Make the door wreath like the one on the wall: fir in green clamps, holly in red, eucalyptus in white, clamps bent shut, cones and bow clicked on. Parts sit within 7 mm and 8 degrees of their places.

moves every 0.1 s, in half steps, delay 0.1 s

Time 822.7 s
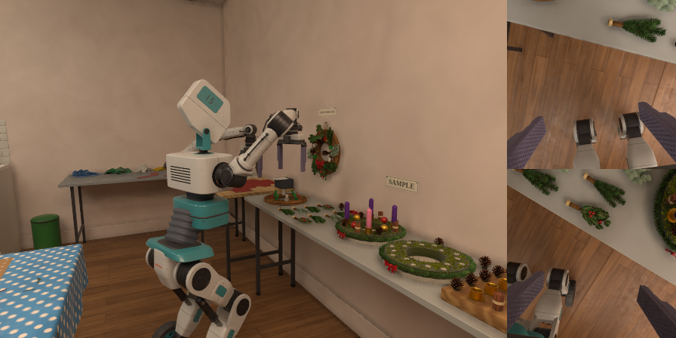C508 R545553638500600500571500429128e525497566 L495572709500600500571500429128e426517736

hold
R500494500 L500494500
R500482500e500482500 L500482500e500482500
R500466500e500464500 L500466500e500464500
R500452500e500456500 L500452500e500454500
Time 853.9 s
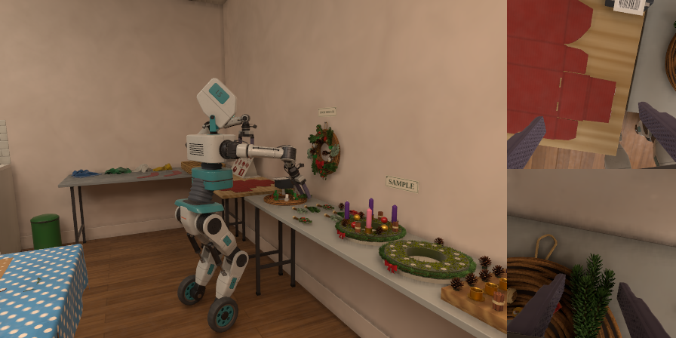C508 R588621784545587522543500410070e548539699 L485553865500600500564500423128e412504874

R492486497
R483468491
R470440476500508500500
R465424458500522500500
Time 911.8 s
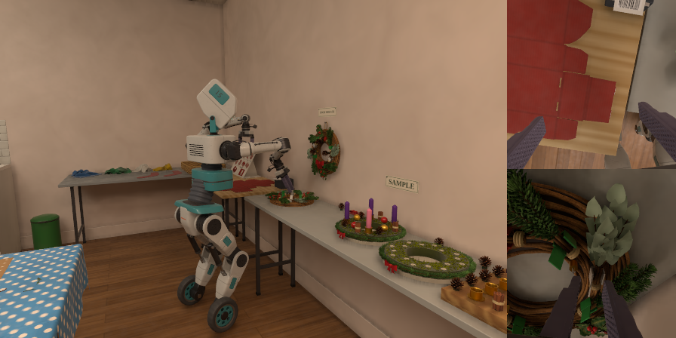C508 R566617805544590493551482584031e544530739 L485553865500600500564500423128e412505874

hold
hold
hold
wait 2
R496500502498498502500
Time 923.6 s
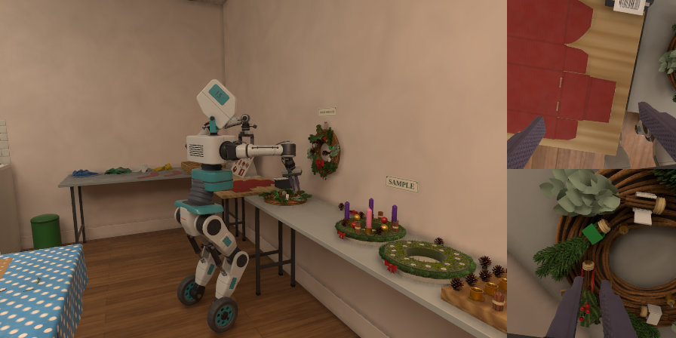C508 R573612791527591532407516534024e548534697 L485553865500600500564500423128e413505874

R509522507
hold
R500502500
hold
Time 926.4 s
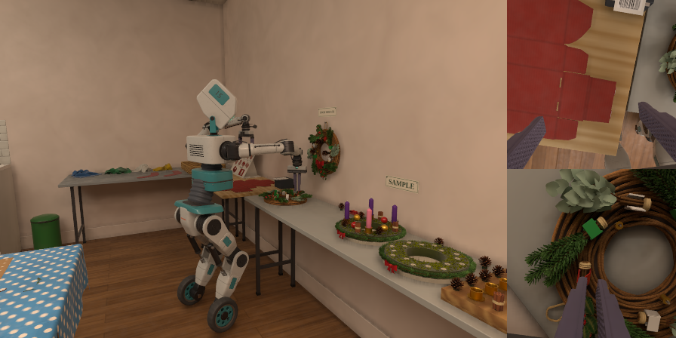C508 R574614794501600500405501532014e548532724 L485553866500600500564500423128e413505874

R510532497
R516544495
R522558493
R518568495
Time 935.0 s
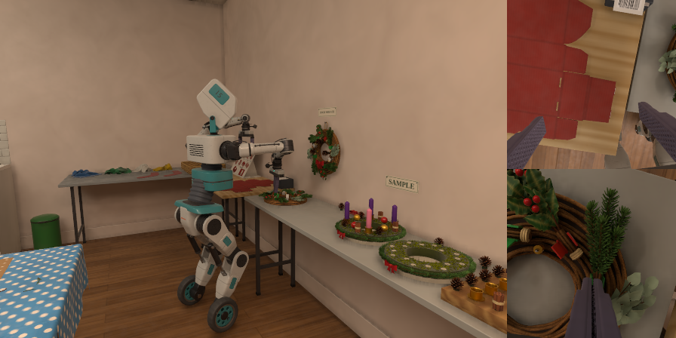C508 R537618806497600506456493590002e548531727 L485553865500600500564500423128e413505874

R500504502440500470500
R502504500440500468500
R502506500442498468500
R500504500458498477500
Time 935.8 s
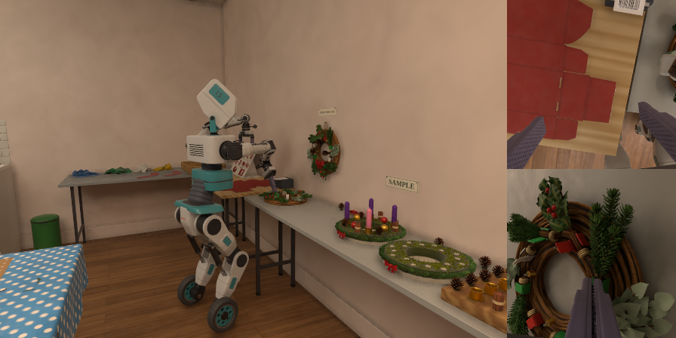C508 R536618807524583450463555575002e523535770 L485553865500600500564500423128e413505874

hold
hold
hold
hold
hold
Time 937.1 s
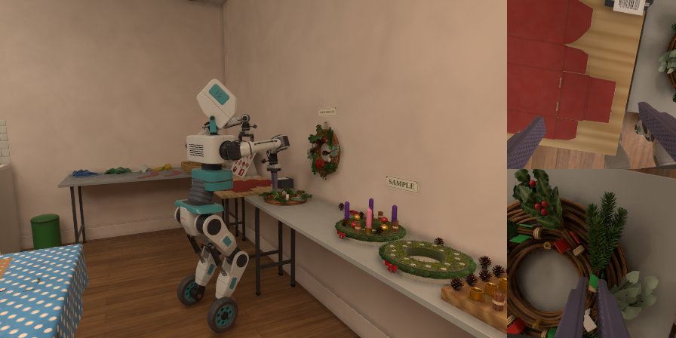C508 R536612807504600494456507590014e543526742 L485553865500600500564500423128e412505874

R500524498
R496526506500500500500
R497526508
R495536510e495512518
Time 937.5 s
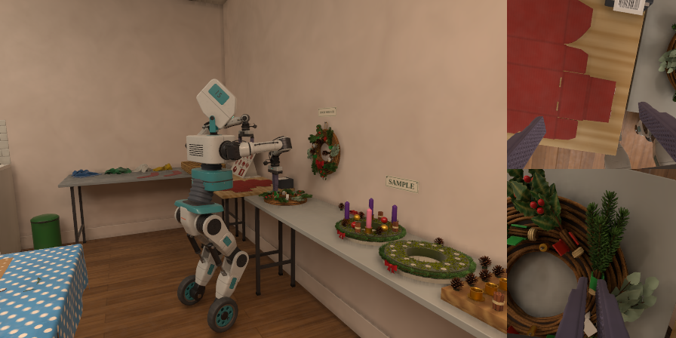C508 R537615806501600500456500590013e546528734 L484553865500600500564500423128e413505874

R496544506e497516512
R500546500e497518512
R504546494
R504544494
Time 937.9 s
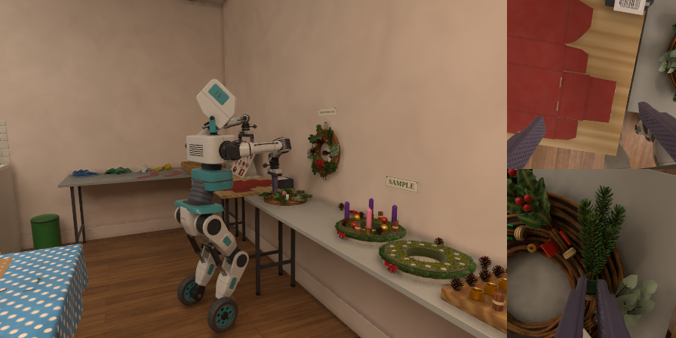C508 R535619809500600501456499590014e545530737 L484553865500600500564500423128e412505874

hold
hold
R503524492
R503500490498498500503
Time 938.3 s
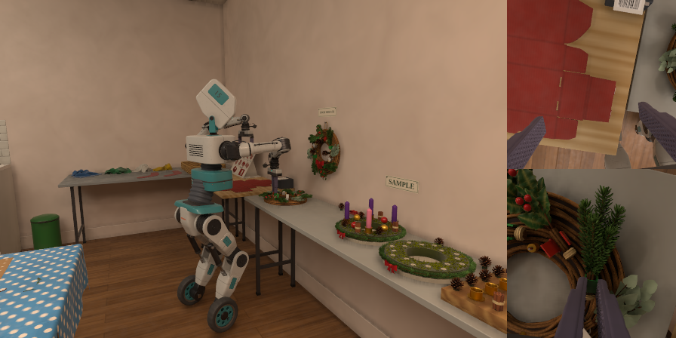C508 R535619809500600501456499590014e545530737 L484553865500600500564500423128e413505874

R501470478500484504500
R498442466505462508507
R492452444509430511500
R487486427511408515503
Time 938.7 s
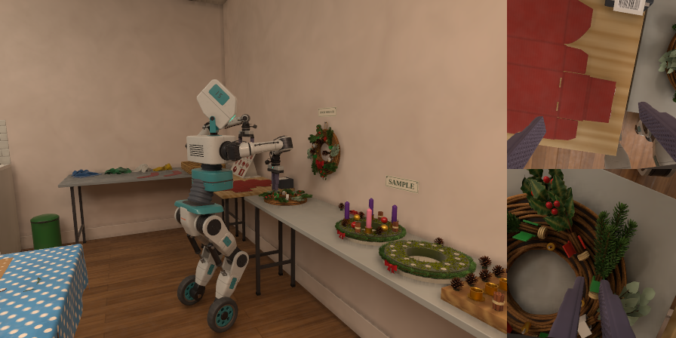C508 R535613804497600502444497583021e547527731 L485553865500600500564500423128e413505874

R487508433513416515500
R489520453511438511500
R490532477506466506500
R492538495502488502476
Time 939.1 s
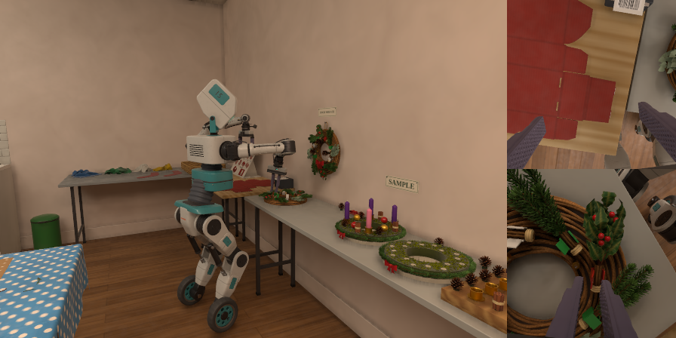C508 R533614790484599506407483534024e549531714 L485553865500600500564500423128e413505874

R496526500e500504506
R498510500
hold
hold
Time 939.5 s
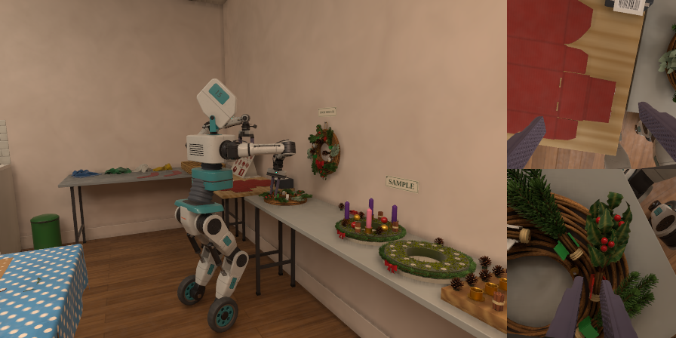C508 R532618790484598506407483532014e549532714 L485553865500600500564500423128e412504874

hold
R504502500498500494500
R502502500490500473500
R502502500481500449500
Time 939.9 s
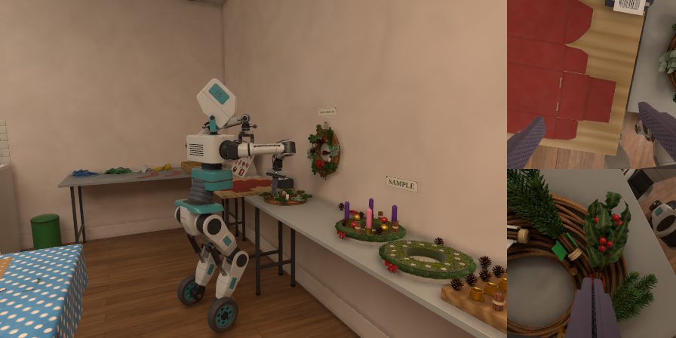C508 R531618790485599506407483532002e549532714 L485553865500600500564500423128e412505874

R502502500476500436500
R502504500476500436500
R502504498476500438500
R502504500478500441500
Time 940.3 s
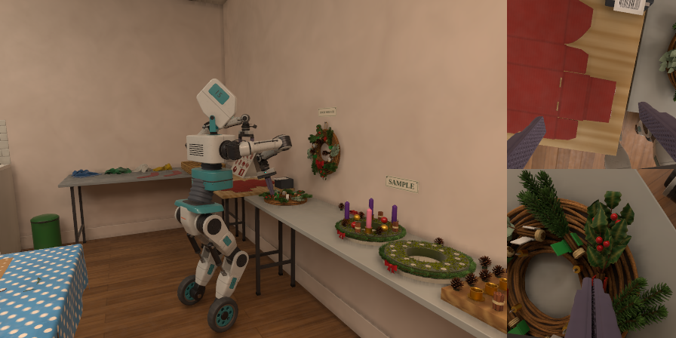C508 R531618791527596491410529532002e545526735 L485553865500600500564500423128e412504874

R502502500485500463500
R502502500495500486500
hold
hold
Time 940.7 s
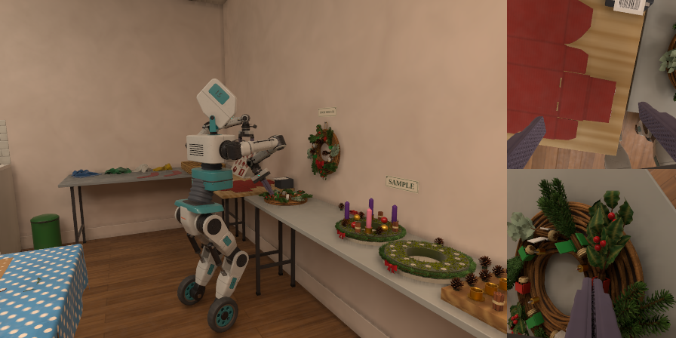C508 R531618791553583482421555528002e538526752 L485553865500600500564500423128e413505874

R504502498498500498512
hold
hold
hold
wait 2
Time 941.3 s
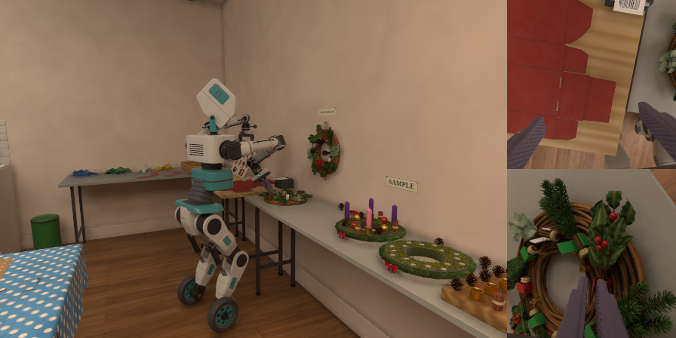C508 R531618791553583482422556527013e538526752 L485553865500600500564500423128e412504874

R496502500500500506500
R486490503508500526500e521482456
R478474505515500547500
R486466503520500559500
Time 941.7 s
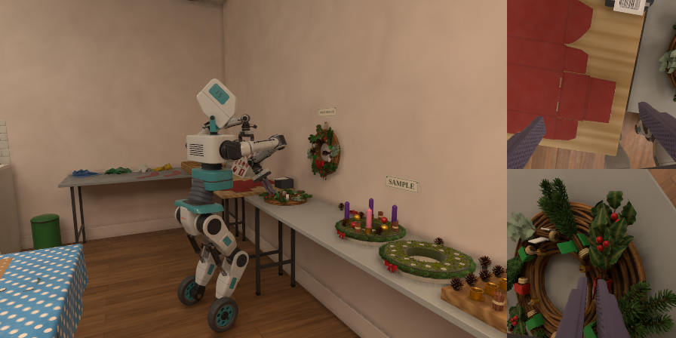C508 R531617791547587484418550529013e540525749 L485553866500600500564500423128e412505874

R504474500522500561500
R514492497517500549500
R516508495512500533500
R508520497507500518500
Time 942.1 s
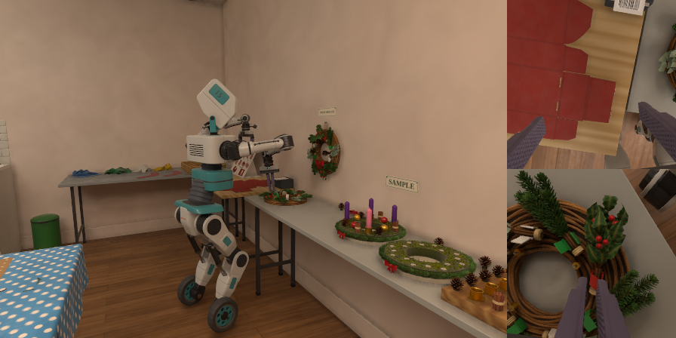C508 R530612791508600497406509533014e548525724 L485553865500600500564500423128e412505874

R498526500
R492524503
R490528505
R490538503
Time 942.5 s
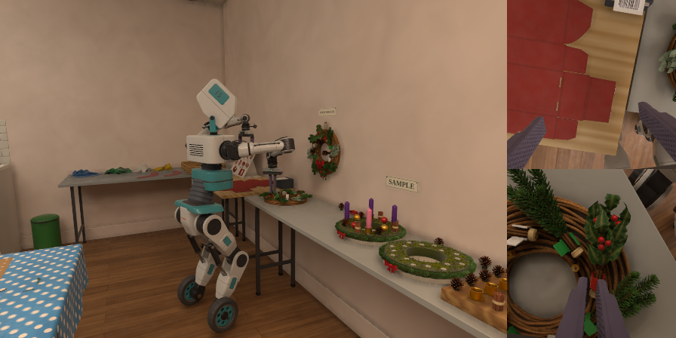C508 R531615791501600501405500533013e549528720 L485553865500600500564500423128e413505874

R496542500
R502544500
R506542498
R508540497
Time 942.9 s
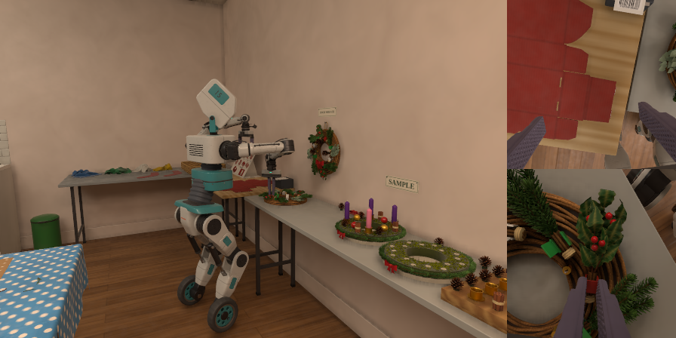C508 R529619791500600501405499532014e549531721 L484553865500600500564500423128e412505874

hold
hold
hold
R508520497
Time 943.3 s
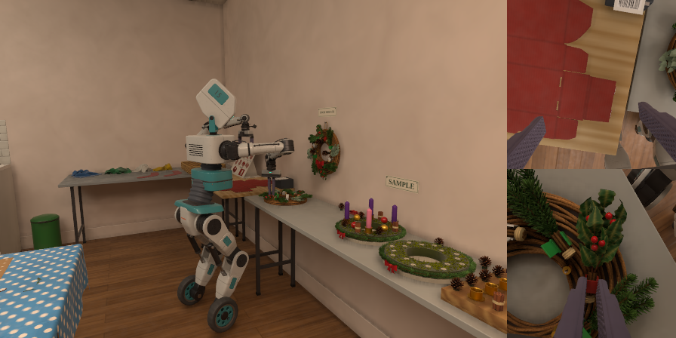C508 R529619791500600501405500532014e549531722 L484553865500600500564500423128e412505874

R508498495498498500503
R515468485498482504500
R520442475499462508508e501470462
R529454458499436512500
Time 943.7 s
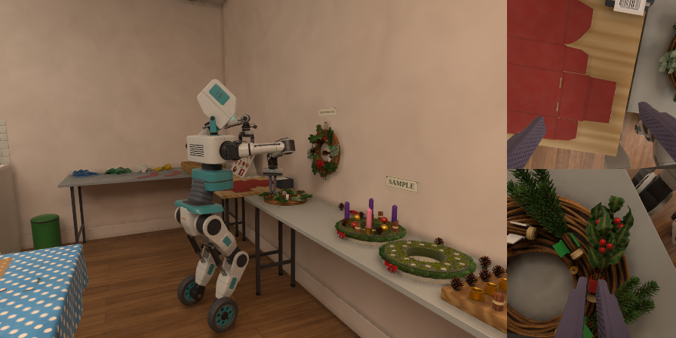C508 R531617790498600499404499527014e549530720 L485553866500600500564500423128e413505874

R539484447497416518510
R537508447497420518500
R527518456501434516500
R512528471501458510500
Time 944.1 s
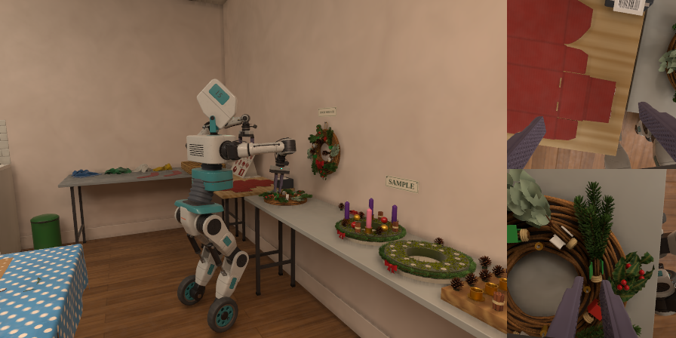C508 R538611780488599495404487475024e549529710 L485553865500600500564500423128e412505874

R503538486500484504476
R498532496
hold
R498502500
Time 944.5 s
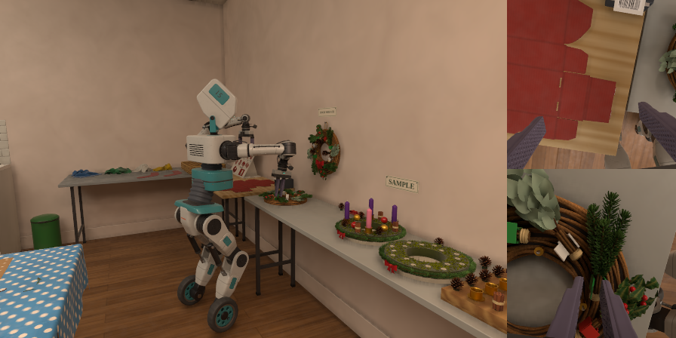C508 R539618776484599493411483457024e549533708 L485553865500600500564500423128e412505874

hold
hold
hold
R504502502509500479500
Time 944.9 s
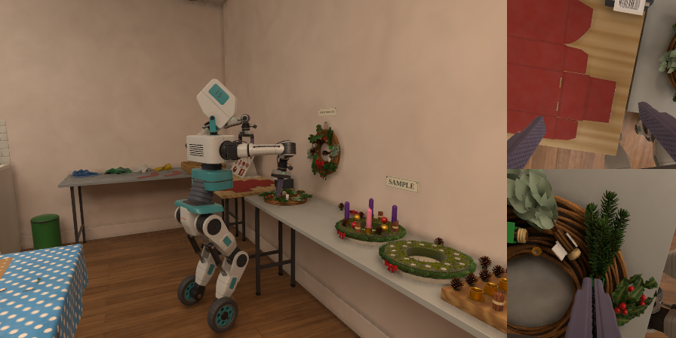C508 R539618776484598493411482457002e549533708 L485553865500600500564500423128e412505874

R504502500521500454500
R504504500528500440500
R502504498528500438500e497498482
R502506498528500440500
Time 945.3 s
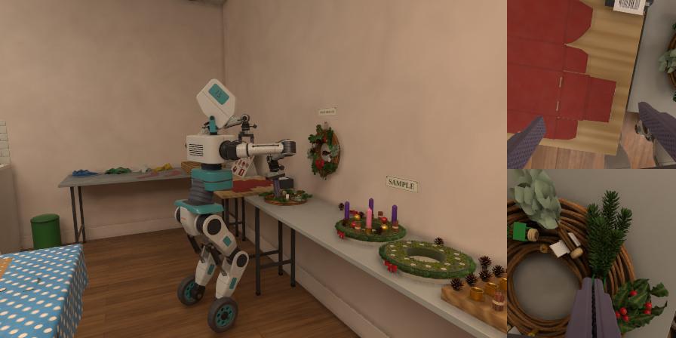C508 R538618775518598508412520458002e548531702 L484553865500600500564500423128e412505874

R502506498526500442500
R500504500519500461500
R498502502509500483500
R500502502
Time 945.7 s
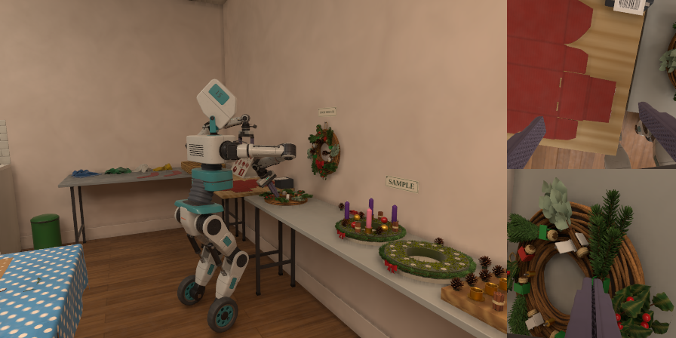C508 R538618775550583524425556464002e549536704 L485553865500600500564500423128e413505874

hold
R500502500500500500512
hold
hold
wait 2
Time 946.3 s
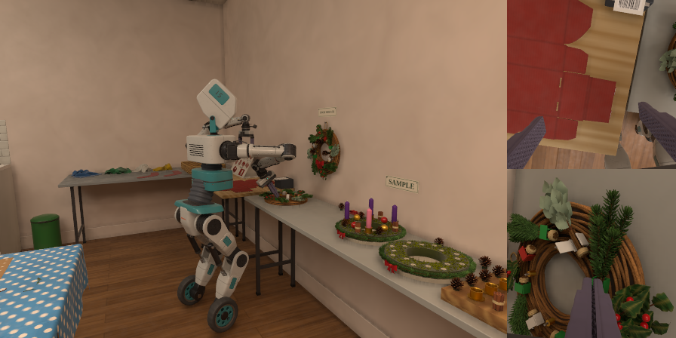C508 R538618775550583524425556464002e549537704 L485553865500600500564500423128e413505874

hold
hold
R492496495491500517500
R483480491481500539500
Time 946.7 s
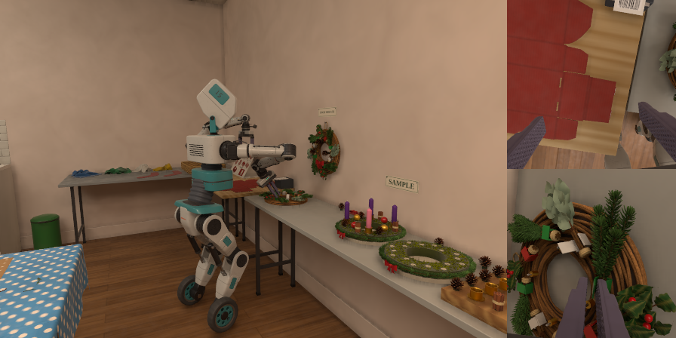C508 R539618776550583524425556464013e549537704 L485553865500600500564500423128e413505874

R487470493474500554500
R500470502472500558500e497458488
R509484509477500552500e501480508
R511502511485500539500e503500520
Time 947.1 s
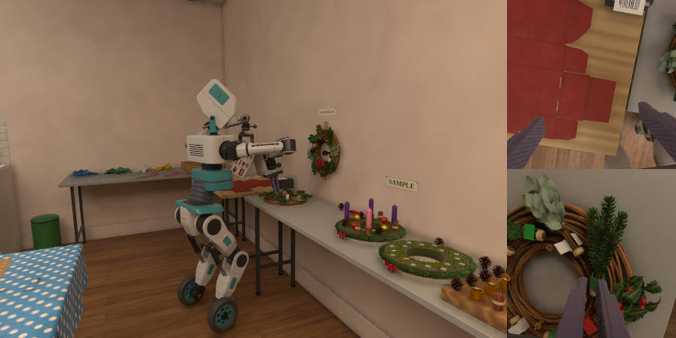C508 R538612775515599506411516457014e548528700 L485553865500600500564500423128e412505874

R506518504490500523500e503506518
R500524500
R494524496
R490526495
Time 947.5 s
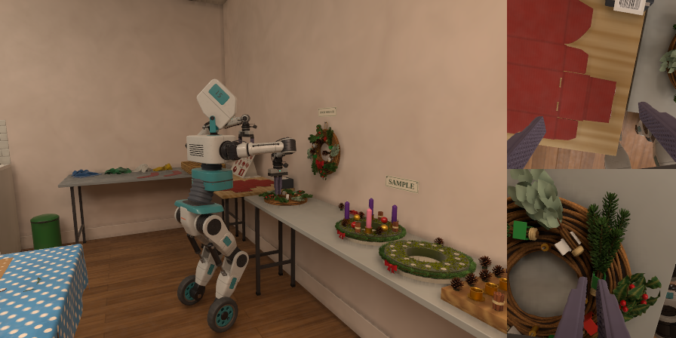C508 R539615776500600500410500457014e548529704 L485553865500600500564500423128e413505874

R488536495
R492544495
R498546498
R504544502
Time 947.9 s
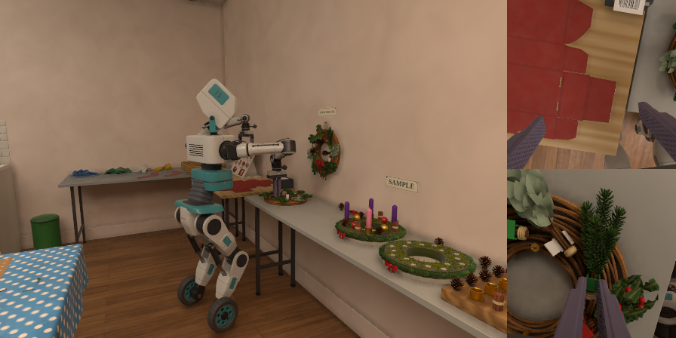C508 R537619775500600500410500456015e549530704 L484553865500600500564500423128e413505874

R506538502
hold
hold
hold
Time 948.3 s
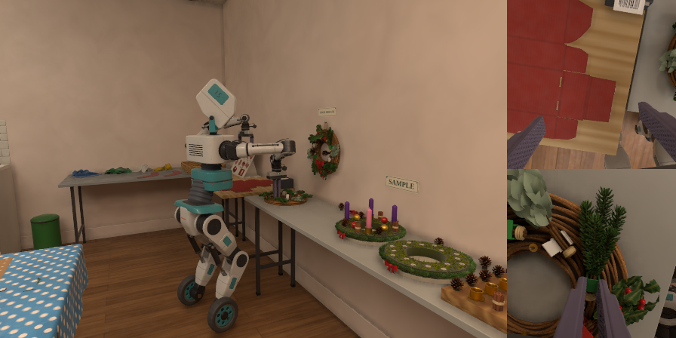C508 R537619775500600500410500456015e549531704 L484553865500600500564500423128e412505874

R506518502
R508496501500498500500
R520468501498482500503
R534444496494460502508
R553456488488434507500
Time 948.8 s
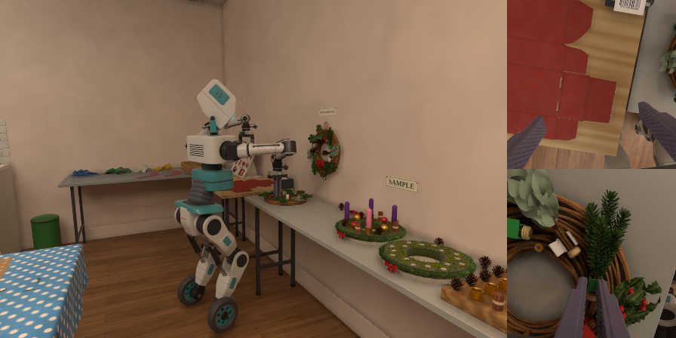C508 R539617775499600499413499451014e549530704 L485553866500600500564500423128e413505874

R567484487485416511510e502490526
R563506488485420513500e502496534
R551516488489434511500
R529530488494458506500
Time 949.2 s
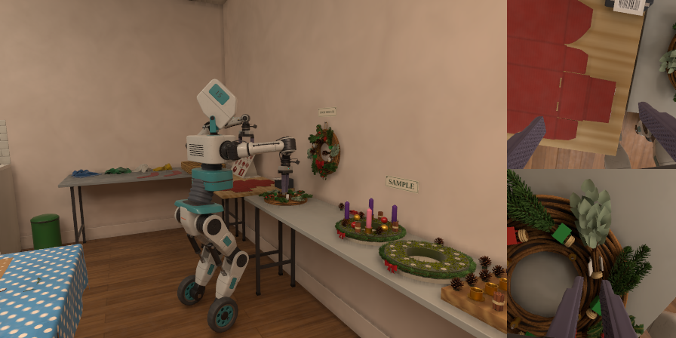C508 R550611773496599489445489417024e549527708 L485553865500600500564500423128e413505874

R511540489498482502476
R502530494
R498512498
hold
